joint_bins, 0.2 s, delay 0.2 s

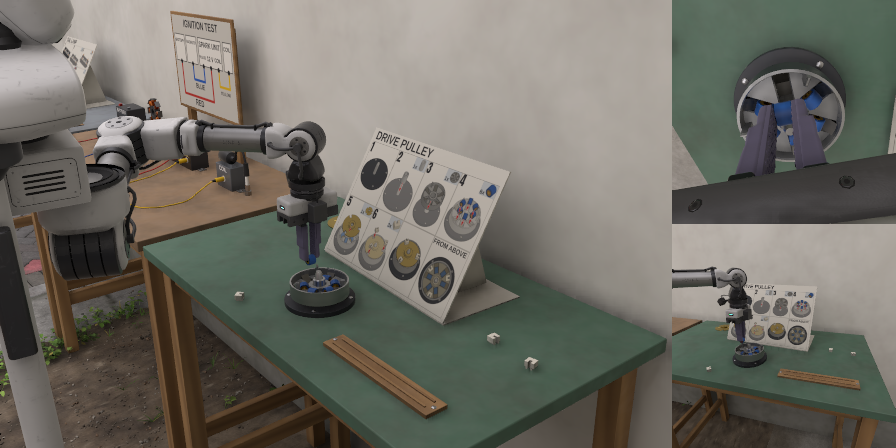R joints -73 99 85 117 -101 -91 38, 655 107 94, -1 1 -100, 99 14 -1, 14. Torso joints 627. Base. Camera 104 -1110 676, 42 83 -37, 89 -46 -4

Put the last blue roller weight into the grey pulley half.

126 122 133 130 134 132 129 29 128 128 128 128
